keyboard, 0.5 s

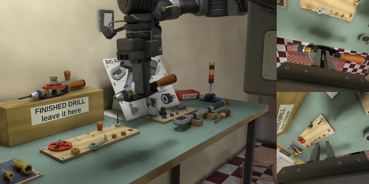R -22 192 917, -25 92 -30, 88 34 33, 20. L 10 132 693, 6 100 4, 67 -7 74, 13. Camera 1033, 0 20 98, 100 0 0

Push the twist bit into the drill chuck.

R> a40 f37 w24 i14 l12 L> x7
